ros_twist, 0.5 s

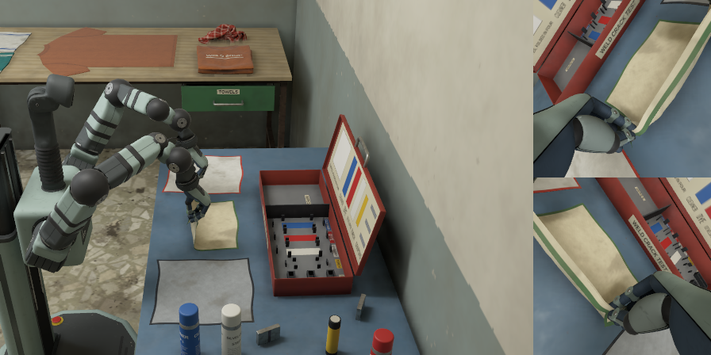R 458 -109 102, -35 0 -94, 93 14 -34, 0, tips 13 36 103, 19 44 106, 4 34 101, -10 38 103. L 450 97 94, -34 -1 -94, -93 14 33, 0, tips 13 -39 103, 19 -45 106, 4 -39 103, -10 -38 102. Base. Camera 528 -1606 1132, 8 85 -52, 100 -8 3

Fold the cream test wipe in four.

right_twist: {linear: {x: 0.027, y: 0.001, z: -0.021}, angular: {x: 0.02, y: 0.13, z: -0.02}}
right_gripper: {position: 0.000}
right_thumb: {thumb_x: 0.000, thumb_y: 0.000, thumb_z: 0.000}
right_index: {index_x: 0.000, index_y: 0.000, index_z: 0.000}
right_middle: {middle_x: 0.000, middle_y: 0.000, middle_z: 0.000}
right_ring: {ring_x: 0.000, ring_y: 0.000, ring_z: 0.000}
left_twist: {linear: {x: 0.024, y: 0.000, z: -0.019}, angular: {x: 0.01, y: 0.12, z: -0.02}}
left_gripper: {position: 0.000}
left_thumb: {thumb_x: 0.000, thumb_y: 0.000, thumb_z: 0.000}
left_index: {index_x: 0.000, index_y: 0.000, index_z: 0.000}
left_middle: {middle_x: 0.000, middle_y: 0.000, middle_z: 0.000}
left_ring: {ring_x: 0.000, ring_y: 0.000, ring_z: 0.000}
cmd_vel: {linear: {x: 0.000, y: 0.000}, angular: {z: 0.000}}
